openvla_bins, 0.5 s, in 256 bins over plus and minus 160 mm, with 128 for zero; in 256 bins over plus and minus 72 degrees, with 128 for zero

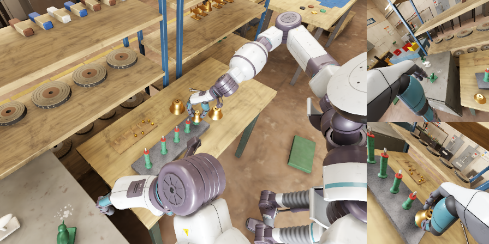R 74 -44 1187, -2 63 77, -93 -29 21, 29, tips 22 32 153, 34 81 154, 8 82 154. L -105 207 545, -3 63 78, 99 9 -4, 119, tips 21 14 152, 30 -130 154, 6 -130 154. Base. Camera 992, 3 -64 -77

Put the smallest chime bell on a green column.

128 134 135 128 128 128 30 128 128 128 128 128 128 128 128 128 128 128 128 128 128 128 255 128 128 128 128 128 128 128 128 128 128 128 128
